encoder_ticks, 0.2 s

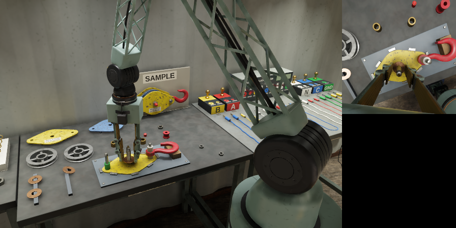R joints 65 36 127 0 18 55, 281 -540 53, 0 0 -100, -87 50 0, 46. Torso joints 146. Camera 520 376 694, -38 -82 -44, -91 42 1
2788,2452,3495,2049,2248,2671,46,146

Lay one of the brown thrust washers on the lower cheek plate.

2788,2464,3500,2048,2228,2671,34,147
